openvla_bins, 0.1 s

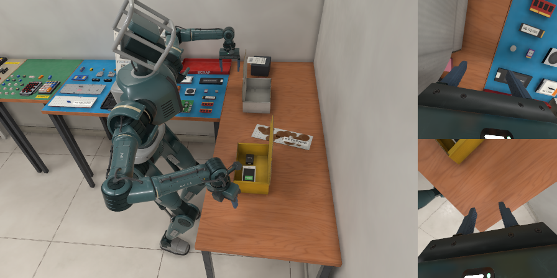R 71 229 1129, 24 64 73, 82 28 -51, 50. L 123 -405 1792, 7 79 61, -99 -2 14, 87. Base. Camera 1099, -8 -71 -70

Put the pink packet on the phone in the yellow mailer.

128 128 128 128 128 128 116 134 116 141 126 127 127 251 128 128 128
